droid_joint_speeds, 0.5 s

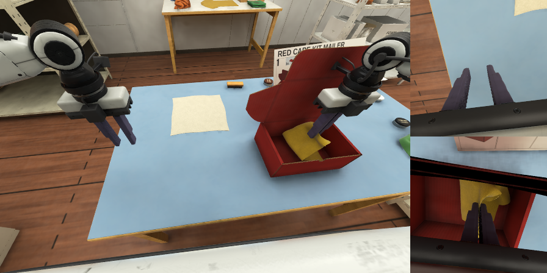R joints 110 73 -113 103 -85 85 -153, 428 -404 98, 1 0 -100, 3 -100 0, 3. L joints 94 48 -89 108 94 -94 63, 438 207 127, 0 0 -100, 4 -100 0, 35. Torso joints 324. Base. Head -6 52. Camera 145 -7 487, 62 -6 -78, -10 -100 0

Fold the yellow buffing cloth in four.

[0.28, -0.04, 0.12, -0.03, 0.18, 0.37, 0.02, 0.98, 0.00, 0.00, 0.00, 0.00, 0.00, 0.00, 0.00, 0.73, 0.001, 0.000, 0.000, 0.000, 0.00, 0.00]
